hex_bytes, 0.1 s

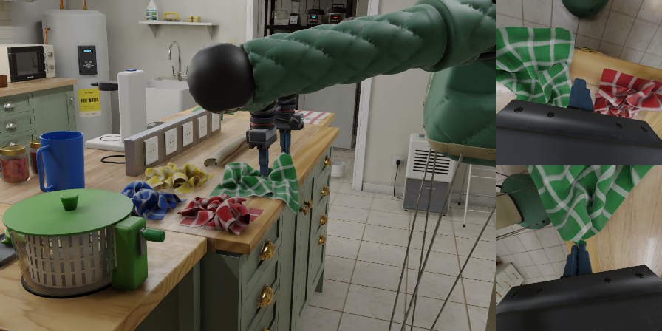R 130 399 1535, 6 100 -2, -94 6 32, 2. L 53 397 1306, 6 100 -2, -32 0 -95, 0. Base. Camera 1400, 1 28 96, 100 -2 0

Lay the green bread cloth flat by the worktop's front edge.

80180E8267E5803800FFF8197E680280E7E38E5FFF800800800
